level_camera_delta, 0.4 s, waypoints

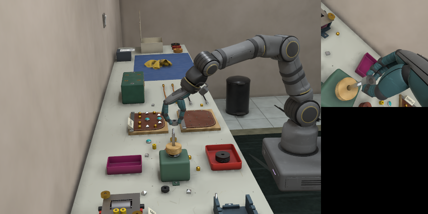R 27 485 1149, 1 100 0, -100 1 8, 15, tips 13 24 104, 20 51 105, 6 53 105. Base. Camera 691, -1 35 94, 100 4 0

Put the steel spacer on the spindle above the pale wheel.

R496508500500500501486t501515496i499493498m499491496 B500500500
